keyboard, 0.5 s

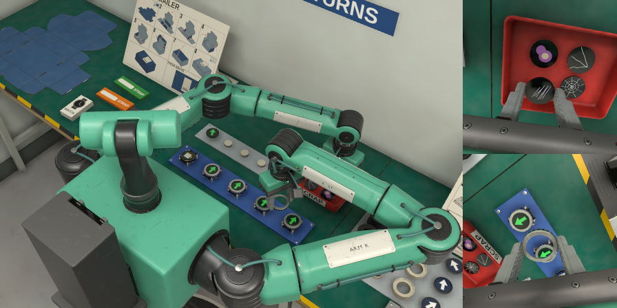R 110 1092 812, 0 100 0, -88 0 -47, 49. L 296 1176 964, 0 100 1, -76 -1 66, 42. Base. Camera 1226, -1 74 67, 100 2 0

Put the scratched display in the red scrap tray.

R> x10 L> f24 x4
